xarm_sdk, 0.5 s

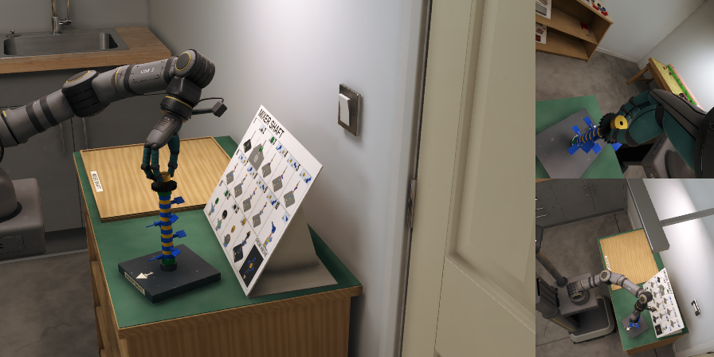R 411 -304 230, 0 0 -100, -86 -50 0, 19, tips 13 22 105, 20 54 105, 5 54 105. Base. Camera 176 -1611 760, 30 87 -38, 95 -32 0
arm.set_servo_cartesian([410.7, -303.9, 230.0, 179.8, -0.2, -59.8])
arm.set_gripper_position(200)
arm.move_thumb(13.1, 22.4, 104.5)
arm.move_index(20.3, 53.7, 105.2)
arm.move_middle(5.4, 54.1, 105.5)
base.move(0.0, 0.0, 0.0)

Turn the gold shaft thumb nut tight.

arm.set_servo_cartesian([411.0, -303.0, 229.8, 180.0, 0.0, -40.9])
arm.set_gripper_position(223)
arm.move_thumb(13.2, 21.6, 104.5)
arm.move_index(20.4, 55.6, 105.3)
arm.move_middle(5.5, 55.9, 105.7)
base.move(0.0, 0.1, 0.0)
